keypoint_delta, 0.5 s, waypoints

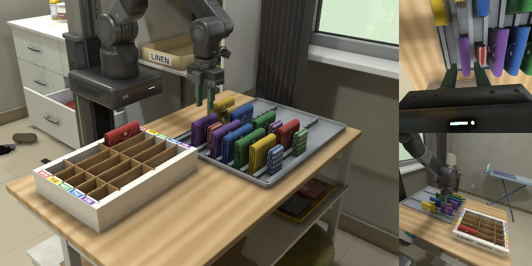R 20 494 1167, 0 100 0, 75 0 -66, 34. Base. Camera 638, 0 45 89, 100 -1 0

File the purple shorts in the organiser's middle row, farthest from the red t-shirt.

R500560502 B500500500
